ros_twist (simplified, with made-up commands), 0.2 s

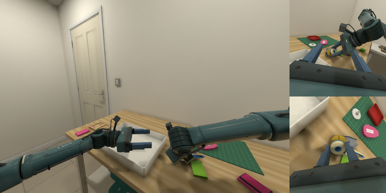R 474 -226 48, 53 -37 -76, 17 -84 52, 41. L 490 -74 135, -10 -99 1, -99 10 1, 85. Base. Camera 122 -12 389, 97 -13 -19, -13 -99 0

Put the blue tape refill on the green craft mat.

right_twist: {linear: {x: -0.017, y: 0.010, z: 0.019}, angular: {x: 0.00, y: 0.00, z: 0.00}}
right_gripper: {position: 0.039}
left_twist: {linear: {x: 0.000, y: 0.000, z: 0.000}, angular: {x: 0.00, y: 0.00, z: 0.00}}
left_gripper: {position: 0.085}
cmd_vel: {linear: {x: 0.000, y: 0.000}, angular: {z: 0.00}}
